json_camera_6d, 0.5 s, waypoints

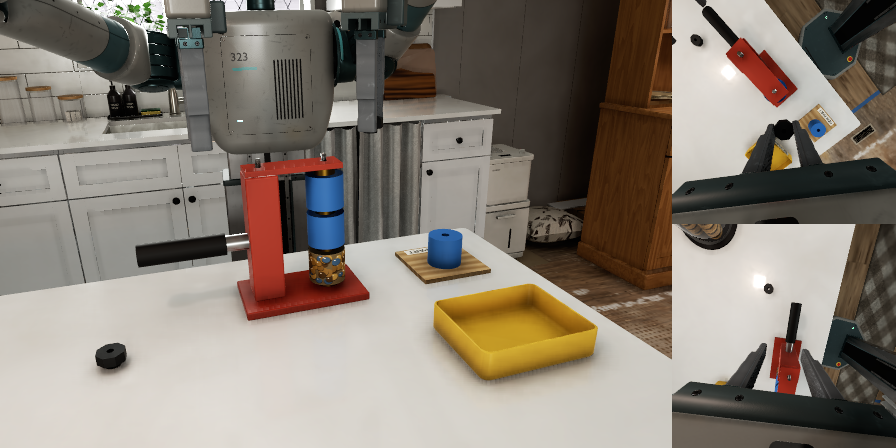R -174 -112 668, 2 94 35, -30 -33 89, 64. L 48 -144 727, 2 93 35, 27 -35 90, 32. Base. Camera 388, -2 -94 -35
{"right": {"position": [-0.174, -0.112, 0.668], "rotation": [-0.953, 0.123, -0.277, -0.302, -0.330, 0.894], "gripper": 0.064}, "left": {"position": [0.048, -0.144, 0.727], "rotation": [-0.961, -0.080, 0.263, 0.275, -0.345, 0.897], "gripper": 0.032}, "base": [0.000, 0.000, 0.000]}

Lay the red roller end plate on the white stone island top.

{"right": {"position": [-0.068, -0.127, 0.728], "rotation": [-0.950, 0.132, -0.284, -0.313, -0.331, 0.890], "gripper": 0.064}, "left": {"position": [0.160, -0.074, 0.732], "rotation": [-0.997, -0.004, 0.079, 0.076, -0.349, 0.934], "gripper": 0.000}, "base": [0.000, 0.000, 0.000]}
